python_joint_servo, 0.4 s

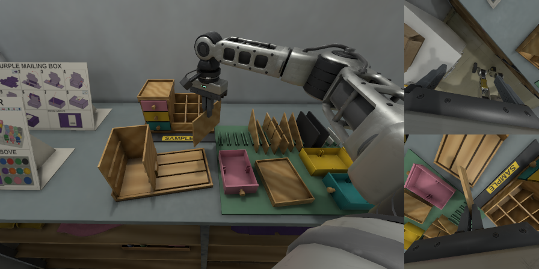R joints 89 48 -85 79 88 -94 -84, 521 -295 1023, 0 -1 -100, 90 44 0, 4. L joints 105 67 -80 102 102 -112 38, 401 339 1158, 0 0 -100, 0 -100 0, 110. Torso joints 461. Base. Head -30 41. Camera 113 -42 1343, 65 -37 -66, -49 -87 0
right.servo_j([1.554, 0.829, -1.487, 1.384, 1.540, -1.639, -1.470])
right.gripper.move(0.004)
left.servo_j([1.835, 1.163, -1.391, 1.780, 1.772, -1.959, 0.667])
left.gripper.move(0.110)
torso.move(0.461)
base.move(0.000, 0.000, 0.000)
head.move(-0.517, 0.718)

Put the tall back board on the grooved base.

right.servo_j([1.565, 0.665, -1.501, 1.328, 1.548, -1.627, -0.866])
right.gripper.move(0.000)
